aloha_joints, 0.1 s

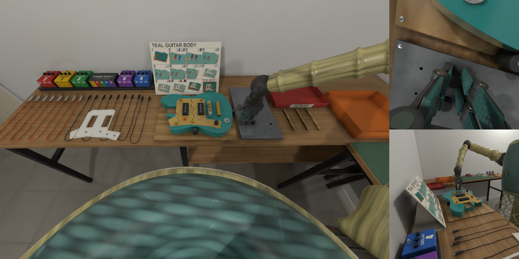R joints 125 39 35 120 -78 -52 -34, 631 -212 36, 0 0 -100, 99 13 0, 17. Torso joints 648. Base. Head 7 55. Camera 122 8 635, 57 7 -82, 12 -99 0
[2.180, 0.688, 0.616, 2.089, -1.370, -0.909, -0.601, 0.15, 0.648, 0.000, 0.000, 0.000, 0.119, 0.960]

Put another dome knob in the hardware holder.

[2.174, 0.685, 0.612, 2.087, -1.376, -0.902, -0.598, 0.08, 0.647, 0.000, 0.000, 0.000, 0.119, 0.959]
